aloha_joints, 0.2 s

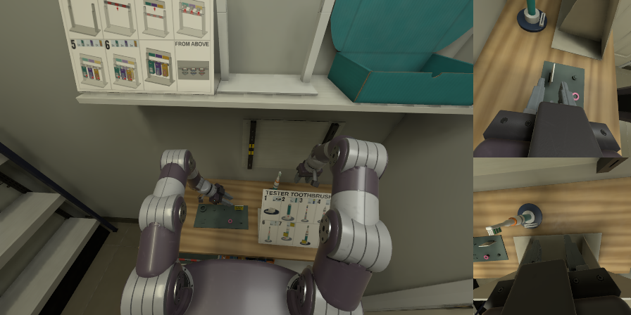R joints 15 33 19 83 7 35 -26, 534 -300 1096, 17 3 -98, 10 -99 -1, 46. L joints 5 64 9 91 -109 -48 23, 474 65 958, 0 -71 -71, -100 -2 2, 30. Torso joints 860. Base. Camera 27 4 1739, 71 4 -70, 5 -100 0
[0.082, 1.109, 0.160, 1.594, -1.907, -0.842, 0.401, 0.32, 0.264, 0.579, 0.330, 1.457, 0.126, 0.616, -0.460, 0.49, 0.860, 0.000, 0.000, 0.000]

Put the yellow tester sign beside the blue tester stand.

[0.083, 1.108, 0.161, 1.595, -1.907, -0.842, 0.400, 0.32, 0.329, 0.579, 0.329, 1.445, 0.146, 0.608, -0.532, 0.49, 0.860, 0.000, 0.000, 0.000]
